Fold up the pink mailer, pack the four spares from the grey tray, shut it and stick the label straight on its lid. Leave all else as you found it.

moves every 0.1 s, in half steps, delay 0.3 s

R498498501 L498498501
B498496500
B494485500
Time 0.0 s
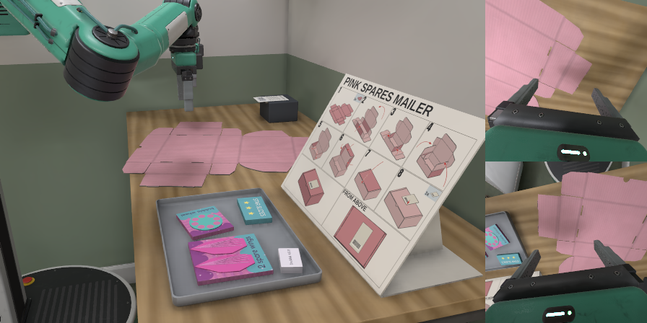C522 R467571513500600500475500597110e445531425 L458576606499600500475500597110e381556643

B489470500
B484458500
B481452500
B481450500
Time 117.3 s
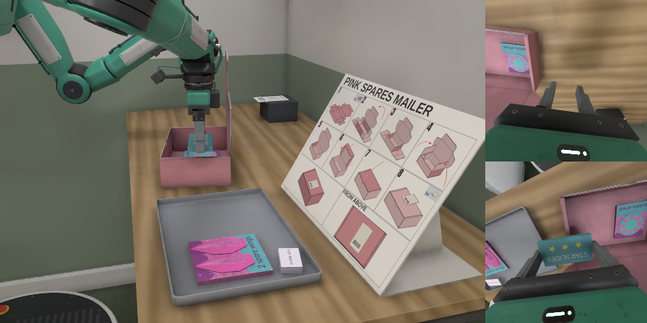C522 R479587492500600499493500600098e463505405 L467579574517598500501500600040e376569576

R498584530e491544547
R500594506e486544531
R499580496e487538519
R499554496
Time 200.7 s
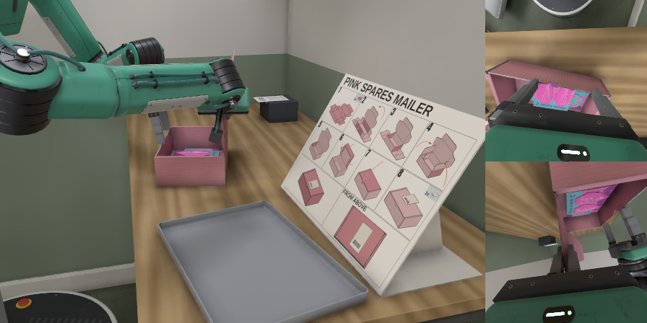C522 R491575501496553585400500496008e427534390 L448596527514599500495500600110e385563598

R507498496 L498520501
L498520501
L498520501501500504500
R500500500500500500520
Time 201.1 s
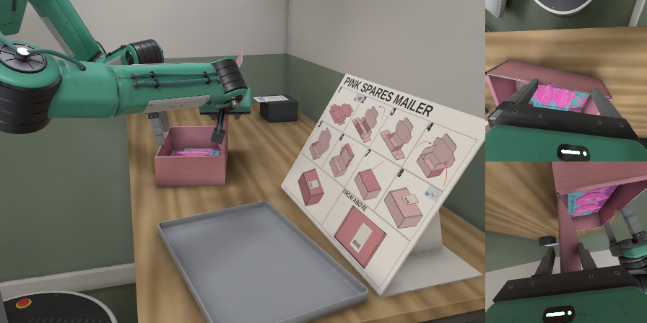C522 R492574500496553585400500496050e427534391 L448597527516599500495500600110e385563598

hold
R496498495
R496496472
R497496447
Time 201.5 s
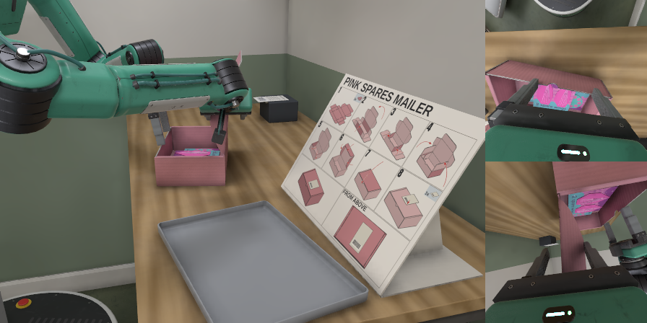C522 R492575500496553585400500496070e427534391 L449597527515599500495500600110e385563598

R502488437
R504480438e488484460
R507476439e490480461
R508476443497502505476
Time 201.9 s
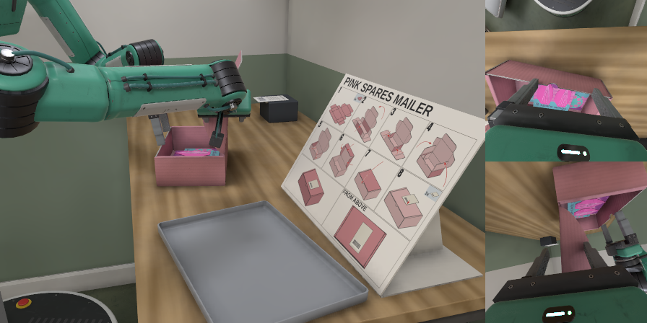C522 R492574491496553585400500496070e424534384 L449597527515599500495500600110e385563598

R515480458488516535500
R521486473478530567460
R524490482474536581500e549450525
R522492489472536581485e550452535
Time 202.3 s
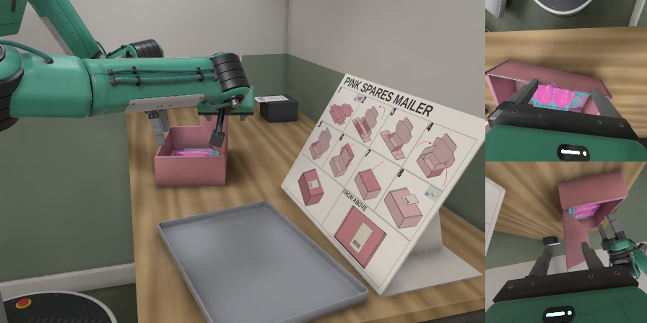C522 R494569478495556583401488502046e424528377 L449597527515599500495500600110e385563598

R521492500471540578500e549458544
R519494513469544576497e545462551
R516496525466546575500e546466563
R515498537465546571495e543472573
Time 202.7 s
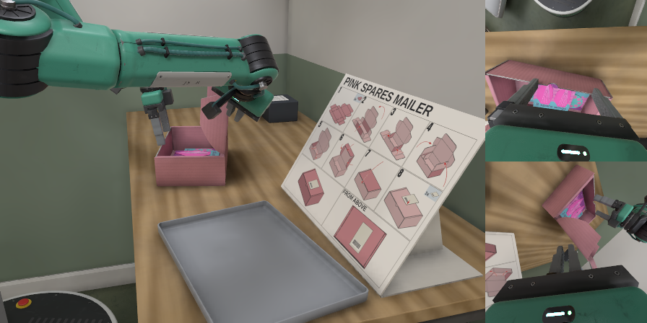C522 R499567476480564574430438535010e434518384 L449597527515599500495500600110e385563598

R507498552472536559500e539482580
R497500566478522546500e530490585
R484504580488508531500e525498589
R478504586496496516500
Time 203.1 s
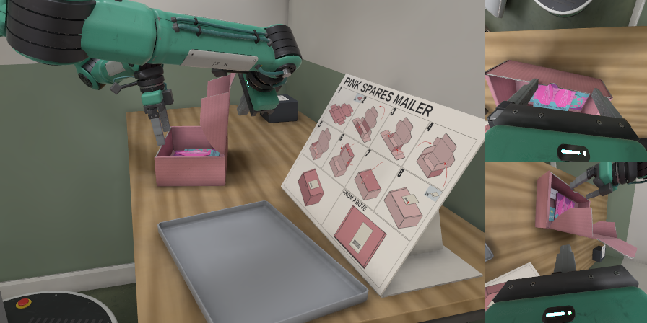C522 R502567484468567567485427567000e443512399 L449597527515599500495500600110e385563598

R483502553
R494500516500498500500
hold
hold
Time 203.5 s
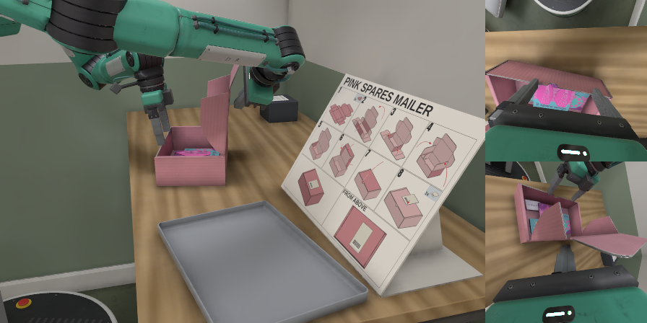C522 R499567500458565563497429571000e446512414 L449597527515599500495500600110e385563598

hold
hold
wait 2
R500500500
hold
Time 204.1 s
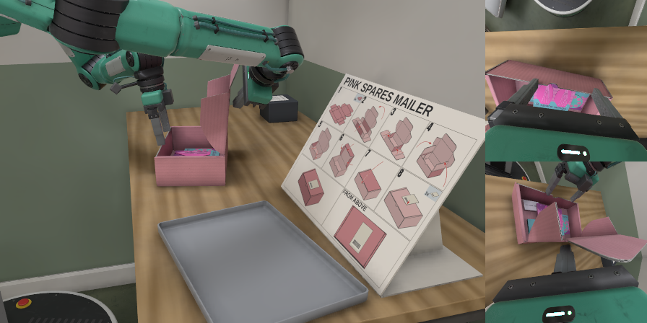C522 R499567500458565563497429571000e446512414 L449597527515599500495500600110e385563598

hold
R499498498
hold
R498500499
R480500502499504498500 L496520501501500496500
R461500501499506498500 L496520501501500489500
R452502502501508498500 L496520501502500487500
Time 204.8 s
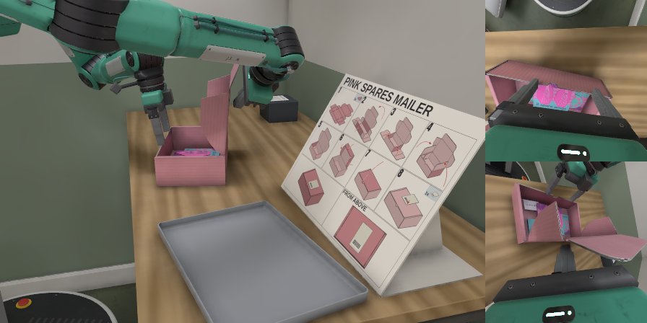C522 R499568500458565563497429571000e446512414 L449597527515599500495500600110e385563598

R454504506501508496500 L496518501502500487500
R457510509498508494500e488504460 L496518501502500487500
R460514512498508492500e491500469 L496518501502500487500
R461520516496506495500 L496516501502500487500
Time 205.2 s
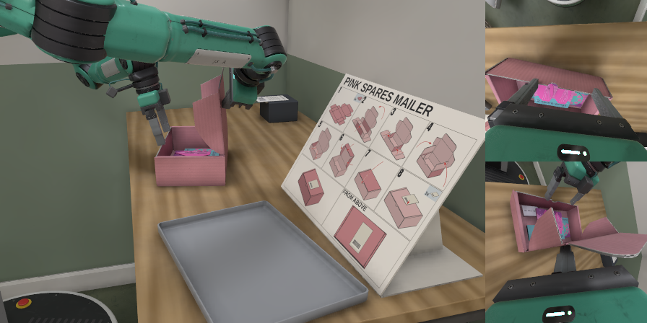C522 R490568501464566565499430571000e443515403 L449597527526596500495501600110e382563600

R463522515497502497500 L496516501503500489500
R476514511498500499500 L496516501503500495500
hold
R498500501
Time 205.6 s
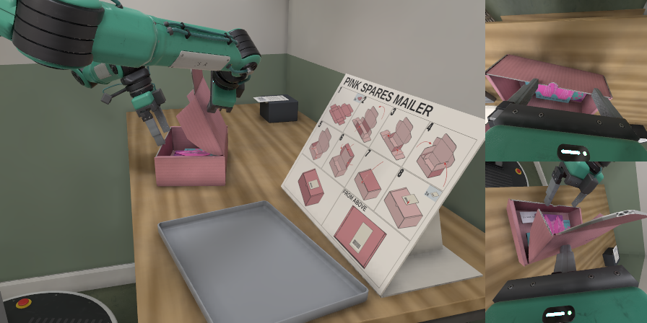C522 R482572504470570565499431573000e441515397 L449597527538593501495501600110e378562603

hold
hold
R487512506498502499500 L498512501505500488500
R476524511497504497500 L496510501505500475500
R470528511495502497500 L496510501505500482500
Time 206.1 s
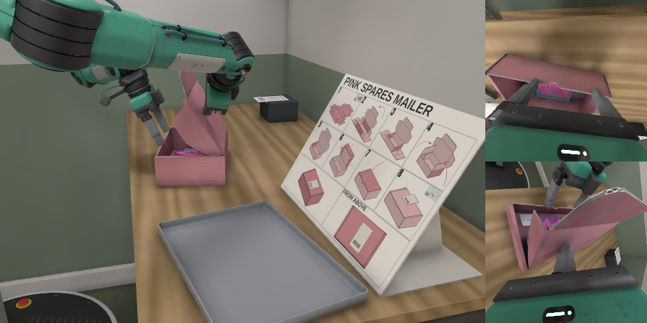C522 R481573504470570565499432573000e441516397 L449597527539592500495501600110e377562603

R473526506 L496506501
R483516505 L492490500
L480470498503500503480
L448462488501500504500e496502499
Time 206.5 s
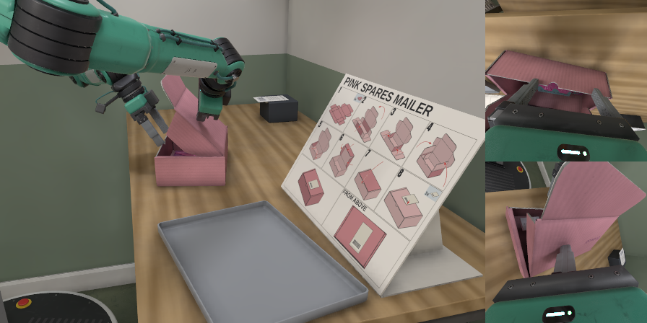C522 R476579506472572563499434575000e440518397 L448597526551586501495502600110e373562604

R498500499 L417464481502500506468e482506495
L416456479502500512500e490514480
L433446478500500521488
L461452482500500521500
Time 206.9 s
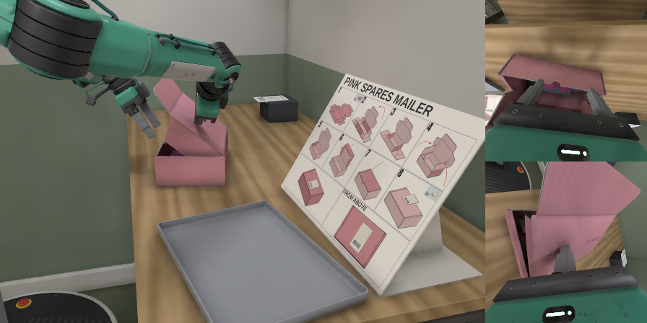C522 R475579506472572563499434575000e440518397 L438590524548588502495500600075e371563604

L486464488499500517500
L495470491499500517500
L495468491501500516500e552498480
L494468487498500515500e588474507
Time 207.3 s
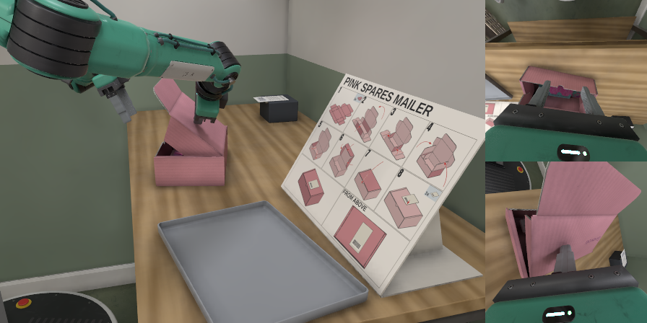C522 R475579506472572563499434575000e440518397 L428580521536593501496500600063e373566597

L496468487498502515497e629436541
L500454494501500516500e644414542
L508434498499498519500e638404528
L515420495497500518500e624402517
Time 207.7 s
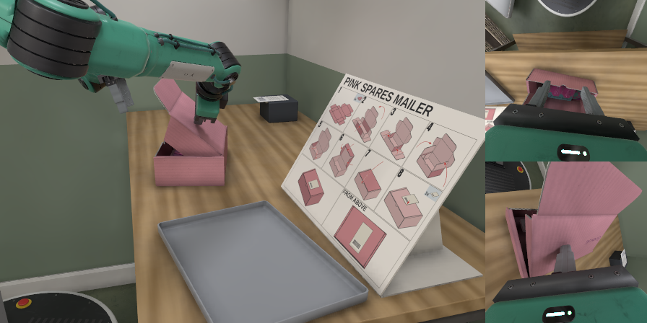C522 R475579506472572563499434575000e440518397 L428573518525597501496500600062e392560598

L524408497498500515500e613398508
L527410498500500515500e591406504
L516444499e547444503
L504480499e513482502
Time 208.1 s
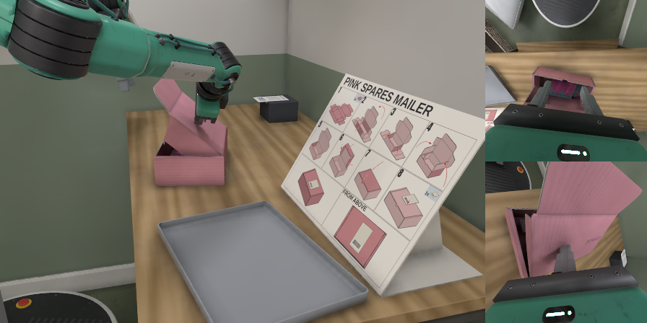C522 R475580506472572563499434575000e440518397 L432557518513599501496500600060e420539602

hold
hold
hold
hold
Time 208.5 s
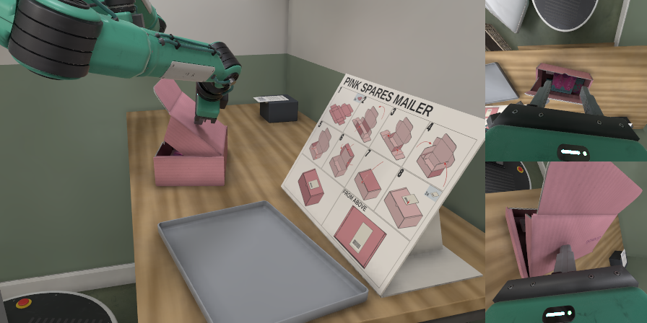C522 R475579506472572563499434575000e440518397 L434549518509600501496500600060e426532602

hold
L498500499
L500502500
hold
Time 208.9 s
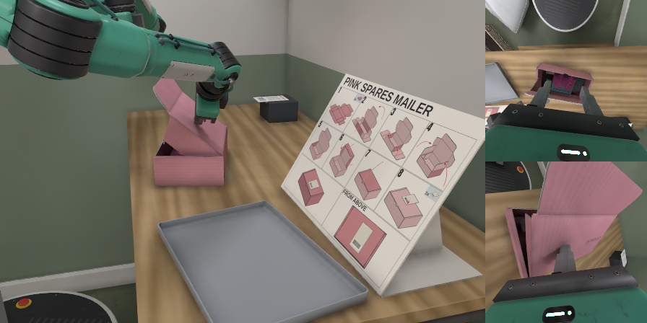C522 R475579506472572563499434575000e440518397 L434550518509600501496500600060e426532602

L498498499
hold
hold
L519506501499500496500e505480515
L554514505500502492500e513452529
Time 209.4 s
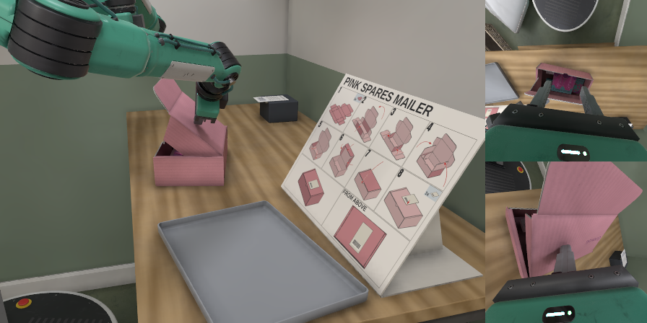C522 R475579506472572563499434575000e440518397 L434550518509600501496500600060e426532602

L577518506500504487500e517438535
L581520507500504485500e516436531
L554526505500502487500e508460520
L513536502500502492500e493494512
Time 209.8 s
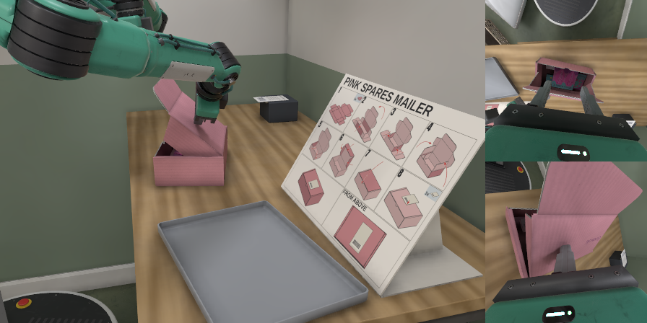C522 R475579506472572563499434575000e440518397 L445553519515599501497500600060e428523607

L477546501
L454556499499500498500
R516504506497496503500 L449560498501500502500
R544514514493492511500 L456560499500500508500
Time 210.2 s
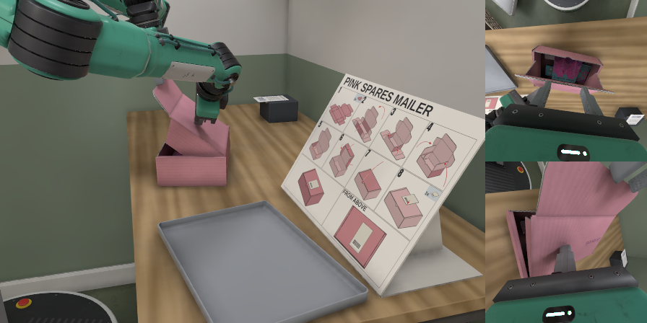C522 R475580506472572563499434575000e440518397 L450561520520598500499500600060e427520611

R561526523491488513500 L465560500500500513500
R561536528489488514500 L471562500500500515500
R544540522491492511500 L475562499500500513500
R527542515493494506500 L479562498499500511500e485518500
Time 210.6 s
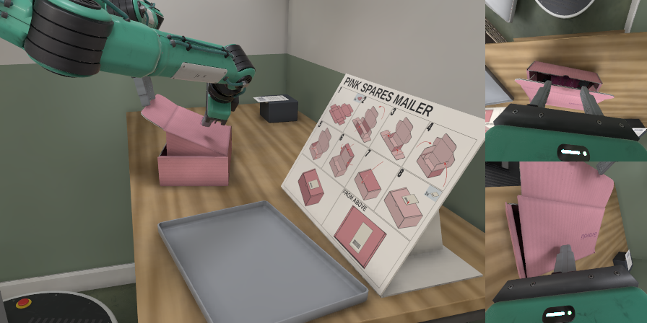C522 R484583509463573558499437578000e443519411 L440575520515599500499500600060e422527611

R510542505497496503500 L480564498499500511500
R498536501 L485564498500500508500e477530494
R495524497 L491556498500500506500
L493548498500500506500
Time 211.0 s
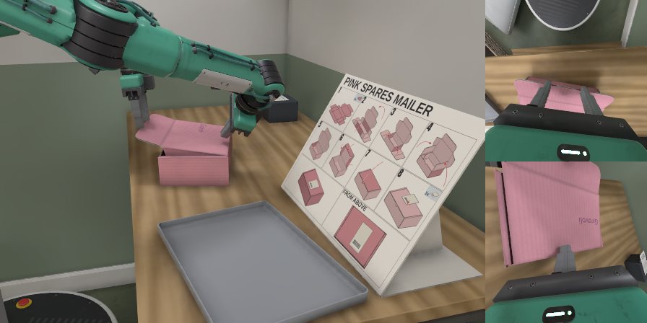C522 R491593513455572552499441581000e443521434 L436589520506600500499500600060e418532611

L498544499
L498540499
L498540499501500502500
L499542498501500504500
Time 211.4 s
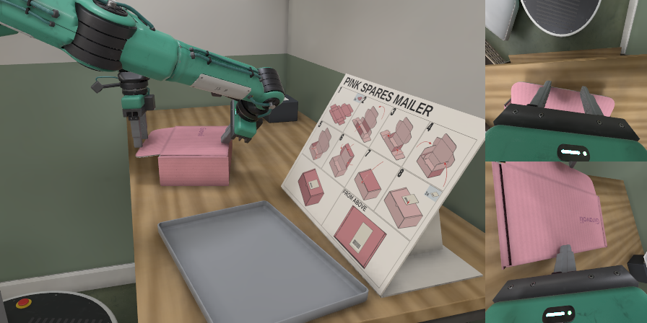C522 R491594513455572553499441580000e443522436 L435600520502600500499500600060e415537610

L504528499
L504510499
hold
hold
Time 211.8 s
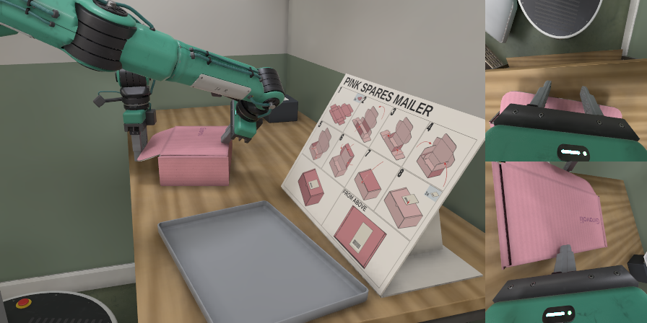C522 R491594513455572553499441580000e443522436 L434609520500600500499500600060e413540609

L487488500
L475474499499498498500
L479458500499500498500
L492444500
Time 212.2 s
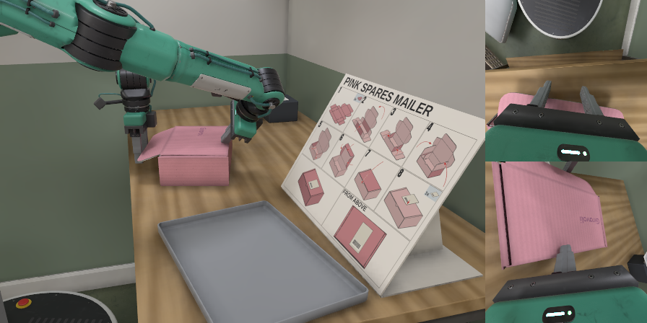C522 R491594513455572553499441580000e443522436 L433608520500600500499500600060e413540609

L498440499501500498500
L499440498501500498500e520478502
L500440500501502498500
L500444500
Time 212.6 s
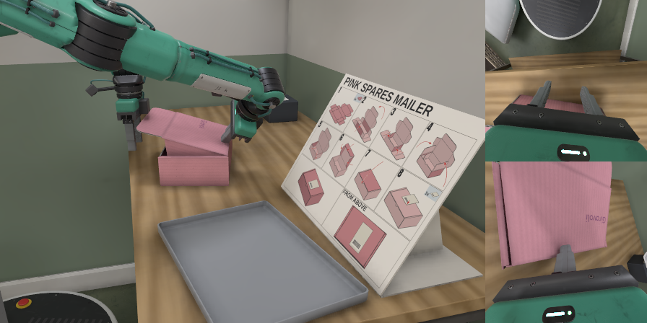C522 R491594513455572553499440580000e443522436 L430597520502600500499500600060e413538611

L500466500
L500488500500500500500
hold
hold
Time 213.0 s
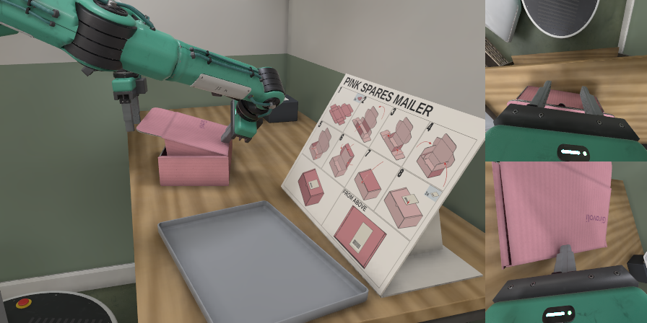C522 R491594513455572553499440580000e443522436 L431586520503600500500500600060e416534611

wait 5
L501470498499500498500
L506444498501500496500
L521450500501500496500
L535468500501500496500
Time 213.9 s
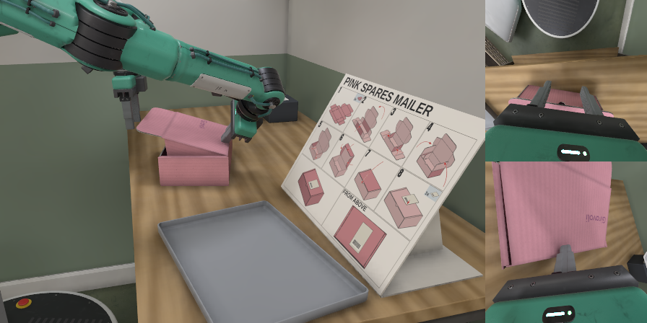C522 R491594513455572553499440580000e443522436 L431585520503600500500500600060e417533612

L542490500501500496500
L539512499
L523534499
L502552499e492512500
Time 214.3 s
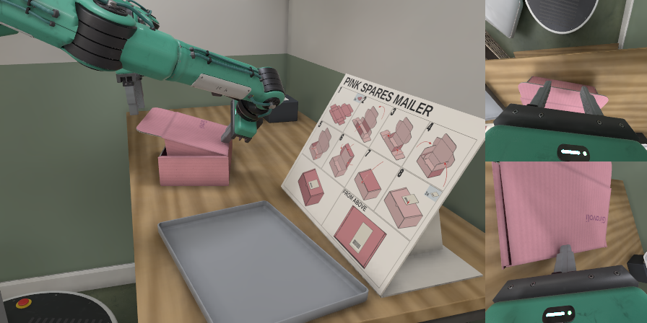C522 R491594513455572553499440580000e443522436 L436576520507600500500500600060e420530611

L489556499499500502500
R495510497 L489552499499500504500
R495498497 L491548498499500504500
R497488497e505488494 L493542498501500504500
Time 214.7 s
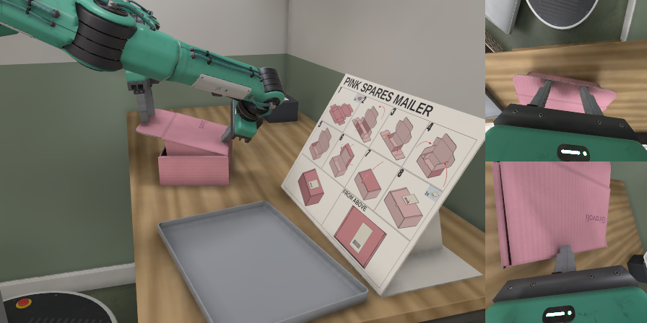C522 R491594513455572553499440580000e443522435 L440585520507600500500500600060e419532611

R503488495498502501500 L493524498
R510494493500504500500
R505510496
R496520499 L498500499
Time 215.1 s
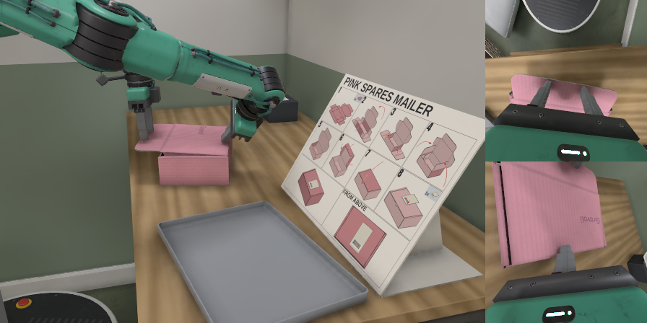C522 R491593513455573552499441581000e444520434 L439595520504600500500500600060e416535610

R494514500499500498500 L498512499499500502500
L499526498499500504500
L499532498
L499530498501500502500
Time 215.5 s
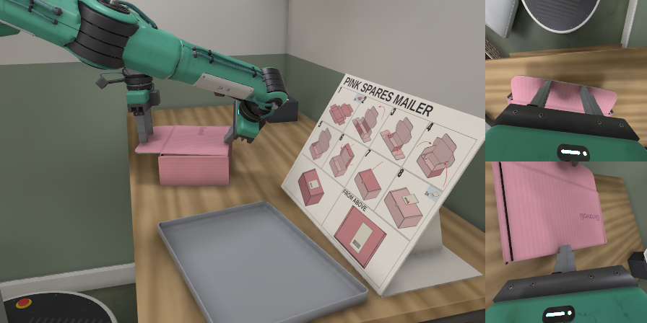C522 R493594512456572554501441580000e443521436 L438595520504600500500500600060e416535610

L498532501
L498534501501500502500
L498536501
L498534501501500502500
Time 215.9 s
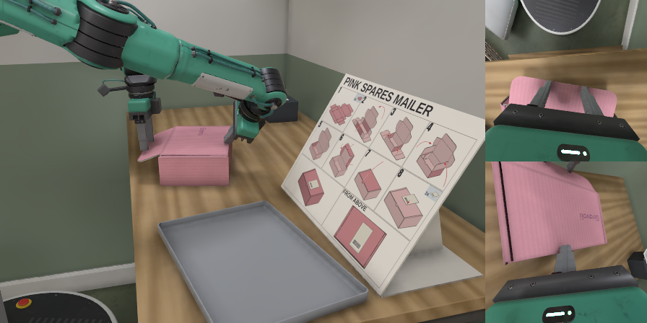C522 R493594512456572554500441580000e443521437 L438601520502600500500500600060e415537609

L498522501
hold
hold
L504480499
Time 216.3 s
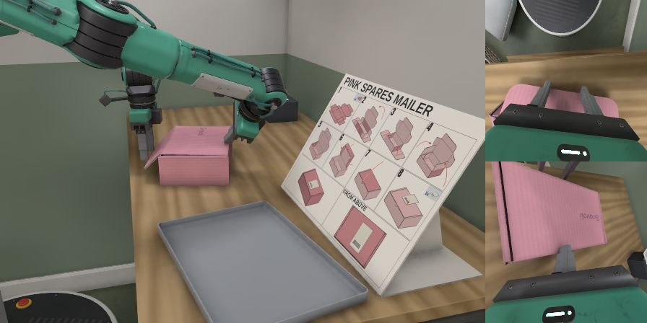C522 R493594512456572554500441580000e443521437 L437609520500600500500500600060e414540608

L504460499
L508452500499500496500e515480508
L513452500500500492500
L516454499501498489500
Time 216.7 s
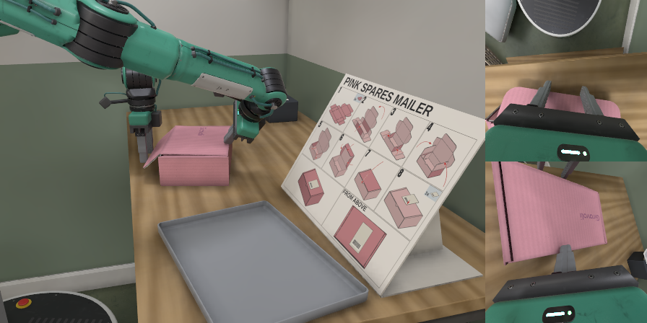C522 R493594512457572554500441580000e443521437 L437606520500600500500500600060e414539609

L523456499500498487500
L531460499500500485500
L537466499499500484500
L544476499499498482500
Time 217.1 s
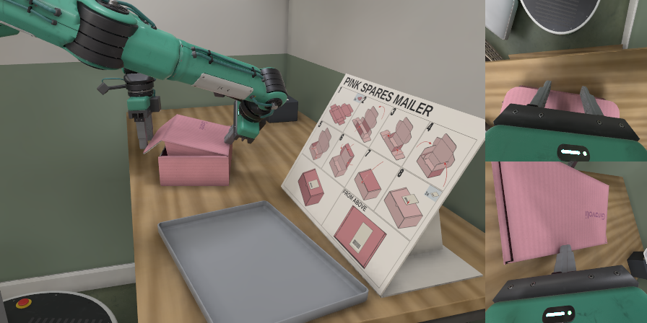C522 R493594512457572554500441580000e443521436 L439597520505600500500500600060e417535610

L548490500499498477500
L550502500502500470500
L550510500501500462500
L546518501499498463500e492506500
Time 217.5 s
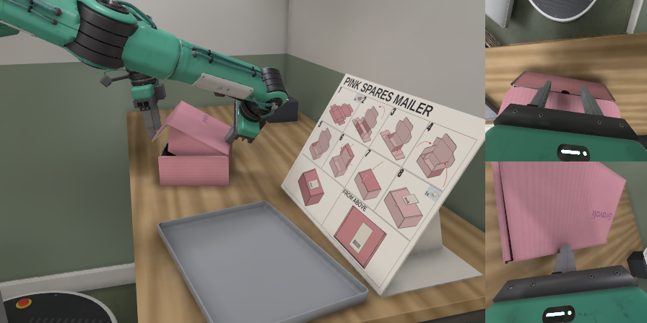C522 R493594512457572554501441580000e443521437 L447591520516599500500500600060e418534610

L535524500500498471500
L519526501499500498500
L506528500499498525500
L506518498501496523500
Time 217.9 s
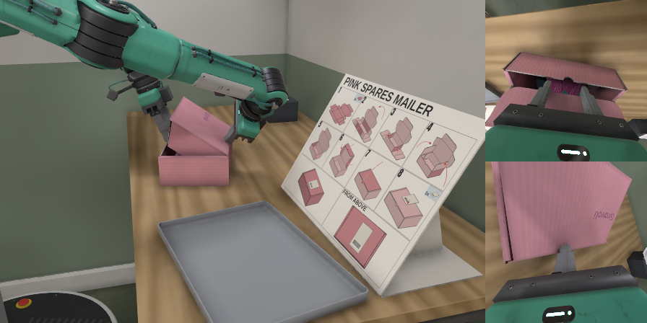C522 R494594512457572554501441580000e443521437 L455595520539592500501500600060e416536610

hold
L508500498499498498500
hold
hold
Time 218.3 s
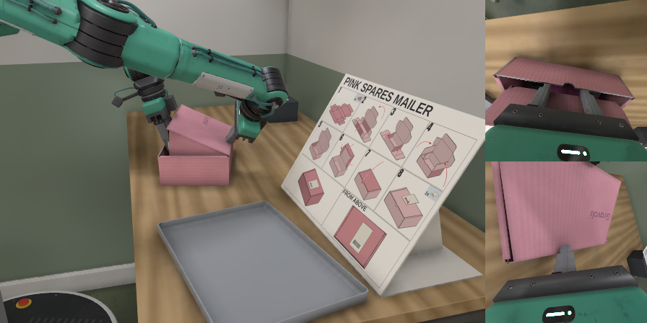C522 R494594512458573554500441580000e443521437 L455600520528596500501500600060e417535609

R480486496499504496500
R474462491499508490500
R457452484505508490500e504486388
R441452478510506491500
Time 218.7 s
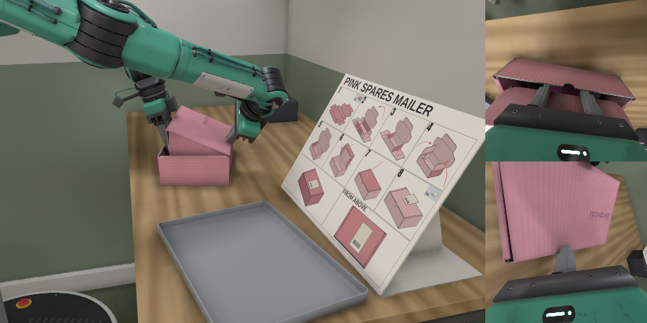C522 R493593512460574554501441581000e443521431 L456601520529596500501500600060e417536609

R433464478510506493500 L496498499
R436476482511506495500
R447492484507504496500
R457508488503504495500
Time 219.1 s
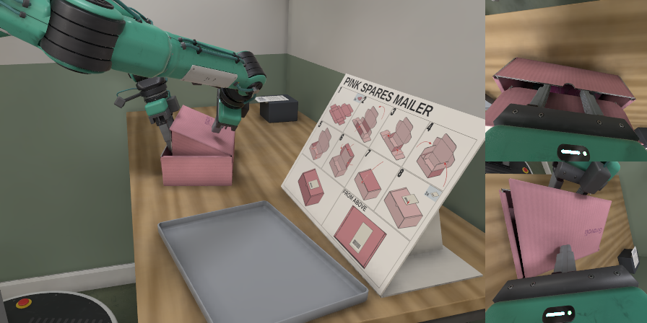C522 R482584509468574560501437578000e442519406 L457600520529596500500500600060e417536609

R471514494 L496490499
R484512496 L492476500
R489514497 L492462500
R489520497e499504504 L489454499
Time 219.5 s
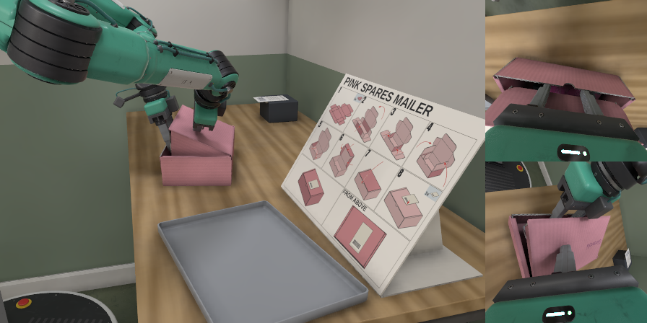C522 R474584506473573563501434576000e439520397 L456600520529596500501500600060e417536609

R487522500 L484450501
R492514500 L473454508500498500487e504482513
R492518500 L470454524501498504500
R494522500 L470452545500500508485
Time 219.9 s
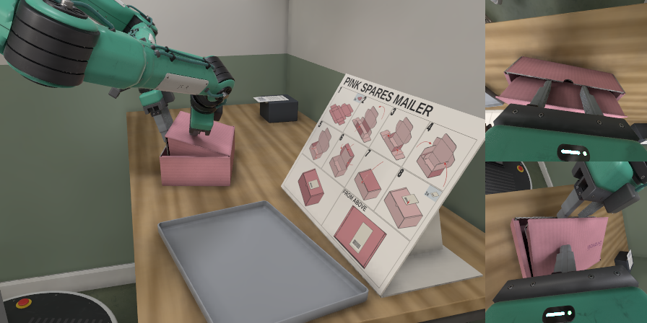C522 R472587506473572563501434576000e438521397 L453592520529596500501500600060e417533611

R494526500 L472452559501500510500
R494526500 L475454562501500510500
R496516499 L482468543500500508500
L493486517
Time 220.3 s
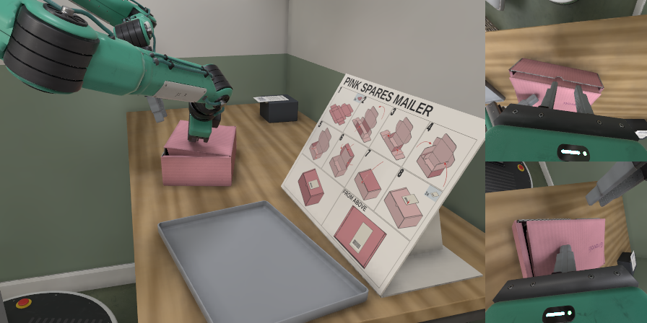C522 R471592506472573563501435576000e437524398 L447581529524597500500500600035e414526620

hold
R496506499500500500500
hold
hold
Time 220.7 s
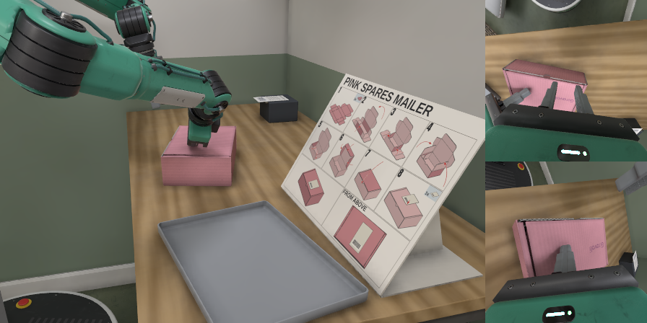C522 R471594506473572563501434575000e437525398 L445577535521598500500500600035e411522625

hold
Le486522496
Le472546490
Le467554487
Le466554483
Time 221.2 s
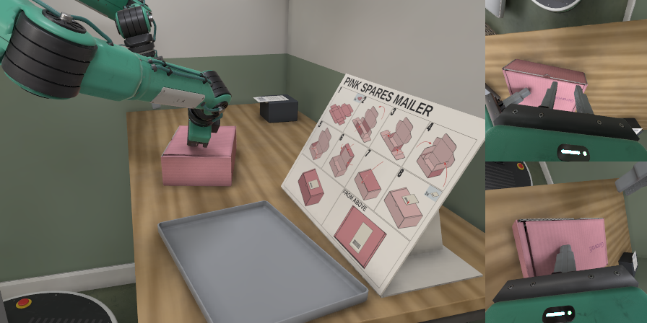C522 R471594506473572564501434575000e437525398 L445577535521598500500500600035e410524625

Le465554481
Le464554477
Le463556474
Le462556470
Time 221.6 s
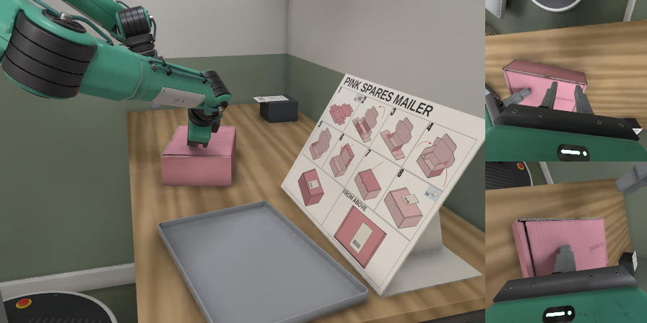C522 R471594506473572564501434575000e437525398 L445577535521598500500500600035e402536621

Le463554467
L498498501e470542471
L498500501e485520484
hold
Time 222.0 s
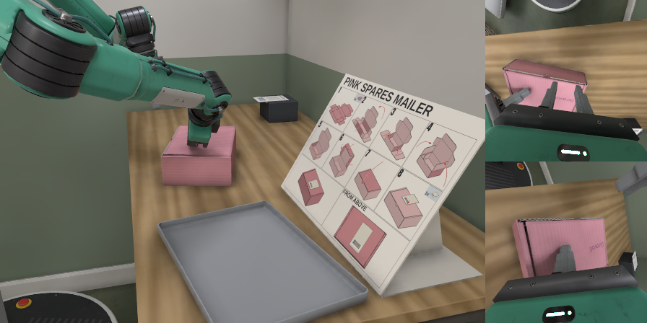C522 R471594506473572564501434575000e437525398 L445577535521598500501500600035e393548615

hold
hold
hold
R497482489 L528502552493472490500
